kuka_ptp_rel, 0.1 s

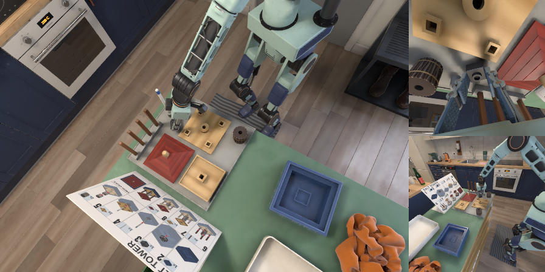R joints -24 44 -20 100 -4 23 49, 615 27 49, 30 -21 -93, 56 83 -1, 37. Torso joints 405. Base. Camera 679 473 879, -13 -35 -93, -78 62 -13

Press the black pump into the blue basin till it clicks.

PTP_REL {A1 -1.03, A2 -1.43, A3 -0.19, A4 0.32, A5 -0.32, A6 1.14, A7 -0.01}
GRIP(0.4)
